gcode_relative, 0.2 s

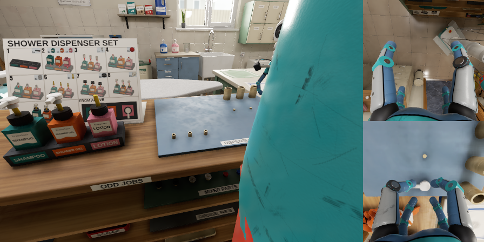R 115 -732 73, 0 1 -100, -5 -100 -1, 43, tips 0 -28 123, 28 0 123, 0 28 123, -28 0 123. L 435 285 323, 0 0 -100, 0 -100 0, 126, tips 0 73 123, 73 0 123, 0 -73 123, -73 0 123. Base. Head -58 31. Camera 123 -77 277, 45 -73 -52, -85 -53 0

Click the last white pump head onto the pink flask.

T1 G91 G1 X-5.7 Y-6.7 Z-7.1 A0.0 B0.0 C0.0 S42.6
